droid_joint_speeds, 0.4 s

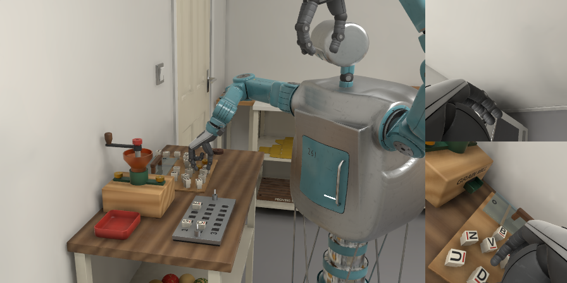R joints 105 95 -109 143 50 -84 95, 345 -392 921, -10 9 -99, 73 -66 -14, 17, tips 15 25 124, 15 69 125, 7 43 74. L joints 147 41 -74 69 -90 115 -150, 451 300 1406, 0 0 -100, -100 0 0, 45, tips 15 -17 124, 21 -77 125, 4 -77 125. Torso joints 279. Base. Camera 985 899 1471, -45 -84 -30, -89 47 1

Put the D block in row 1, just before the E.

[-0.01, 0.00, 0.00, 0.00, -0.01, -0.01, 0.04, 0.83, 0.000, 0.000, 0.000, 0.000, 0.000, 0.000, 0.000, 0.000, 0.000, 0.00, 0.00, 0.00, 0.00, 0.00, 0.00, 0.00, 0.53, 0.000, 0.000, 0.000, 0.000, 0.000, 0.000, 0.000, 0.000, 0.000, 0.000, 0.000, 0.000, 0.000]
